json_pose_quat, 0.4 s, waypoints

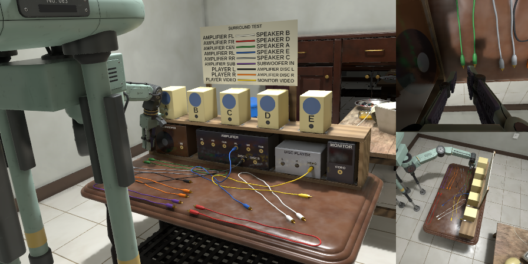R 865 333 77, 4 21 -98, -98 18 0, 23. Base. Camera -380 -588 562, 85 45 -28, 45 -89 -8
{"arm": {"position": [0.865, 0.333, 0.077], "rotation": [0.083, -0.638, 0.763, 0.069], "gripper": 0.023}, "base": [0.000, 0.000, 0.000]}

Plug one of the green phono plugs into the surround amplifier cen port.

{"arm": {"position": [0.862, 0.317, 0.020], "rotation": [0.080, -0.674, 0.731, 0.073]}}
